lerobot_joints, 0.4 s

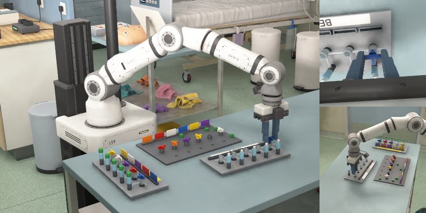R joints -20 51 59 0 69 -148, 716 241 920, 1 0 -100, 19 98 0, 29. Torso joints 445. Base. Camera 1713 -1031 1604, -74 59 -34, 63 77 -3
{"j1.pos": -20.3, "j2.pos": 51.4, "j3.pos": 58.7, "j4.pos": -0.5, "j5.pos": 69.4, "j6.pos": -148.4, "grip.pos": 26, "t1.pos": 445.3, "forward.pos": 0.0, "left.pos": 0.0, "turn_left.pos": 0.0}

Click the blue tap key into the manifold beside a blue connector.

{"j1.pos": -20.4, "j2.pos": 51.7, "j3.pos": 59.0, "j4.pos": -0.6, "j5.pos": 68.8, "j6.pos": -148.3, "grip.pos": 0, "t1.pos": 445.3, "forward.pos": 0.2, "left.pos": 0.0, "turn_left.pos": 0.0}
